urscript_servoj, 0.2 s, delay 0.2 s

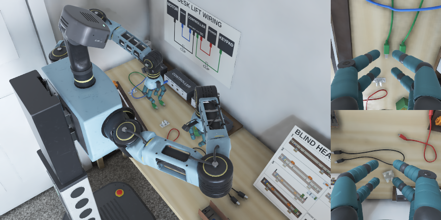R joints 110 74 -105 133 96 -89 -32, 355 -251 193, 0 0 -100, 0 100 0, 24, tips 19 -20 131, 19 20 131, -19 20 131, -19 -20 131. L joints 95 42 -112 113 -94 71 69, 414 138 77, 0 0 -100, 100 -4 0, 20, tips 19 18 131, 19 -18 131, -19 -18 131, -19 18 131. Torso joints 660. Base. Camera -211 -781 1142, 42 55 -72, 80 -60 0
servoj([1.9154, 1.3001, -1.8359, 2.3232, 1.6799, -1.5590, -0.5634]) # right
rq_move(201) # right
set_thumb([0.019, -0.020, 0.131]) # right
set_index([0.019, 0.020, 0.131]) # right
set_middle([-0.019, 0.020, 0.131]) # right
set_ring([-0.019, -0.020, 0.131]) # right
servoj([1.6590, 0.7370, -1.9556, 1.9750, -1.6438, 1.2431, 1.2011]) # left
rq_move(210) # left
set_thumb([0.019, 0.018, 0.131]) # left
set_index([0.019, -0.018, 0.131]) # left
set_middle([-0.019, -0.018, 0.131]) # left
set_ring([-0.019, 0.018, 0.131]) # left
set_torso([0.660])
set_base([0.000, 0.000, 0.0000])

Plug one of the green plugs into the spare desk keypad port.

rq_move(191) # right
set_thumb([0.019, -0.022, 0.131]) # right
set_index([0.019, 0.022, 0.131]) # right
set_middle([-0.019, 0.022, 0.131]) # right
set_ring([-0.019, -0.022, 0.131]) # right
servoj([1.5577, 0.5953, -1.9771, 1.8697, -1.7151, 1.1769, 1.2691]) # left
set_thumb([0.019, 0.018, 0.132]) # left
set_base([0.000, 0.000, 0.0004])
